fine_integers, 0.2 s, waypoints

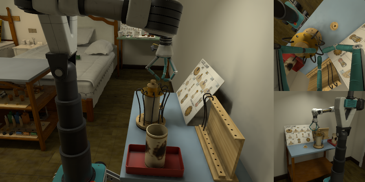R 461 92 218, -1 -2 -100, 97 23 -2, 22, tips 0 -18 167, 15 9 167, -15 9 168. Base. Camera 338 -847 601, 0 91 -42, 100 2 2
46130,9154,21776,19534,24595,-320,2155,0,-1761,16747,1450,863,16735,-1453,891,16755,0,0,0

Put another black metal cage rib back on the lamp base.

53602,4812,23670,12893,28682,-145,2253,0,-1838,16751,1475,872,16748,-1458,892,16725,-61,9,2
